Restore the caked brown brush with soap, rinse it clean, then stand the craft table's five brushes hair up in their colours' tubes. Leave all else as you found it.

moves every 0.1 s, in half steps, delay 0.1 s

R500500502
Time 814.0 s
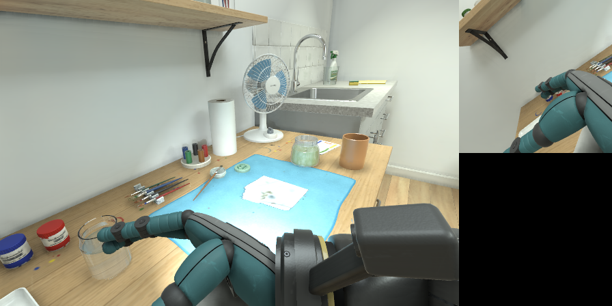C523 R474536276408509461461500592081t513490603i518589604m503590605e580522213

R500498502
R500490502e500490500
R502480502e500480500
R502468502e500466500
R502458502e500458500
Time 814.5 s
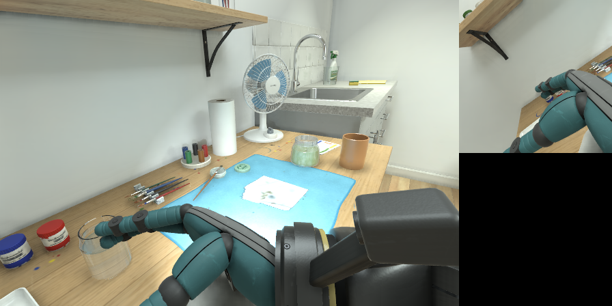C523 R474533276408509461461500592081t513490603i518589604m503590605e580519213

R500448502e500452500
R500440502e502450500
R500440502e502450500
R500442502e502450500
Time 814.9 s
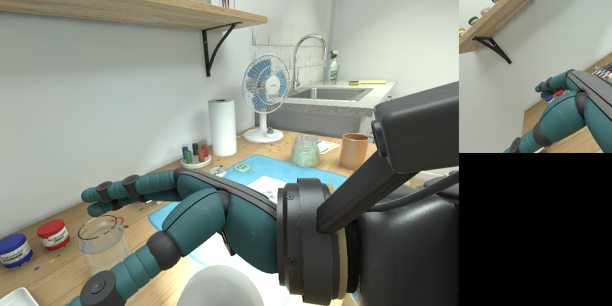C523 R474525276408509461461500592081t513490603i518589604m503590605e580513213

R500446502e500450500
R500450502e498450500
R500450502e498450500
R500448502e500450500
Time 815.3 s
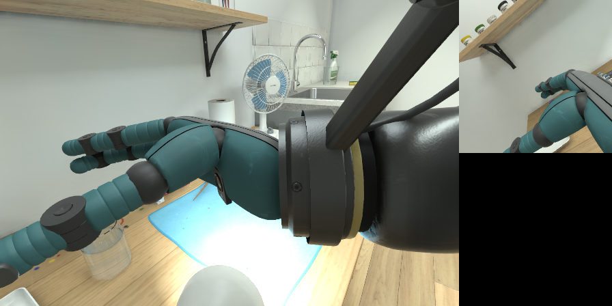C523 R474514276408509461461500592081t513490603i518589604m503590605e580502213

R502450502e500450500
R502448502e500450500
R502450502e500450500
R500452502e500450500
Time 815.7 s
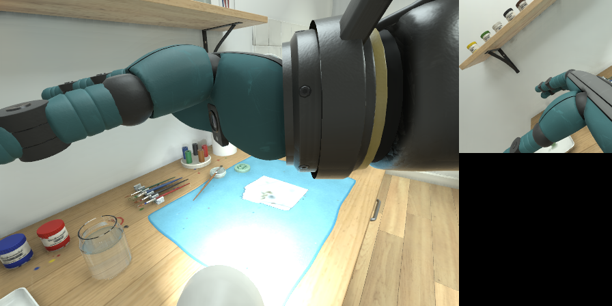C523 R474506276408509461461500592081t513490603i518589604m503590605e580495213

R500450502e500450500
R500452502e500450502
R499448504e500450500
R499452504e500450500
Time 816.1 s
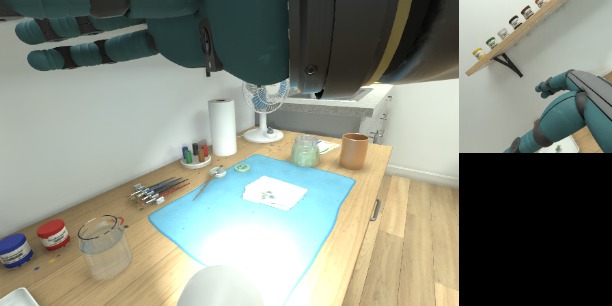C523 R474496276408509461461500592081t513490603i518589604m503590605e580484213

R500450502e500450500
R500452502e500450500
R502450502e500450500
R502450502e500450500
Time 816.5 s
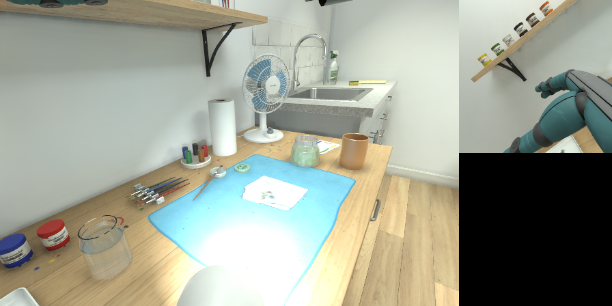C523 R474487276408509461461500592081t513490603i518589604m503590605e580475213

R502450502e500450500
R500450502e500450500
R500452502e500450500
R500454502e498450500
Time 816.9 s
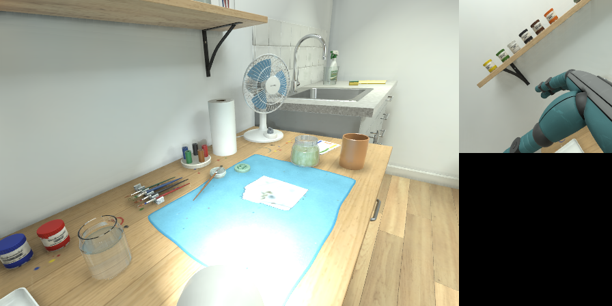C523 R474480275408509461461500592081t513490603i518589604m503590605e580468213

R500460502e498448502
R499468504e498456502
R499480504e498472502
hold
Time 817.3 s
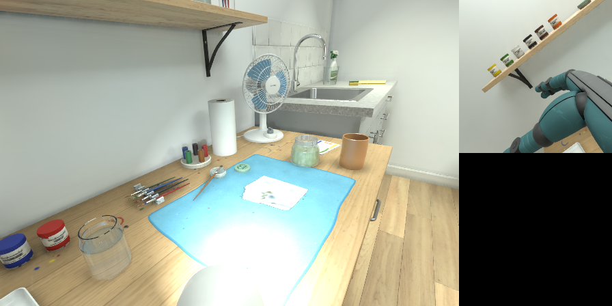C523 R474473275408509461461500592081t513490603i518589604m503590605e580460213

hold
hold
hold
R501504506501500496500
R502518511502502490500
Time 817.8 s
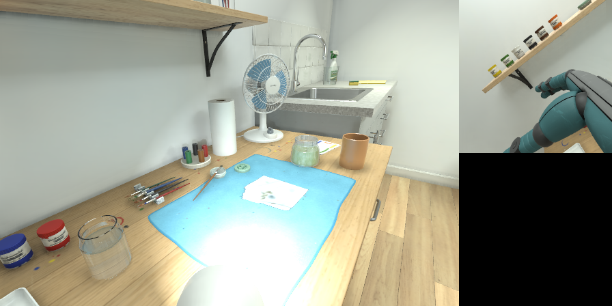C523 R474473276408510461461500592081t513490603i518589604m503590605e579458213

R503536519503504482500
R506554527506504473500e497492518
R510572536510506465500e498490526
R519588546513508456500e495488530
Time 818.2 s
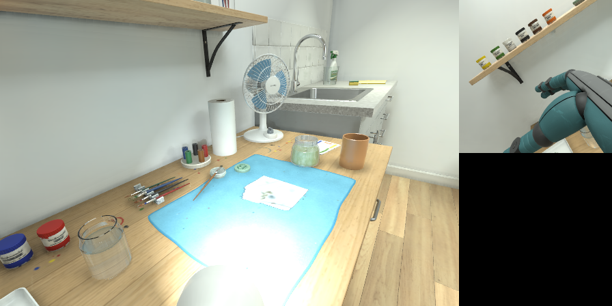C523 R475482280410524464463502593081t513490603i518589604m503590605e579457216

R526600555518508450500e493488531
R536606565523510443500e490488537
R545610572528508440500e487488540
R553608575532508438500e487488542
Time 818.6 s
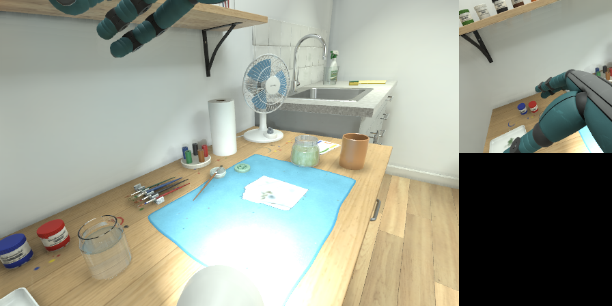C523 R481501290421556474469501595081t513490603i518589604m503590605e577455222

R558604580538506439500e482488546
R559594585544502440500e482490546
R559582585548496441500e478492547
R554570582549490445500e477494545
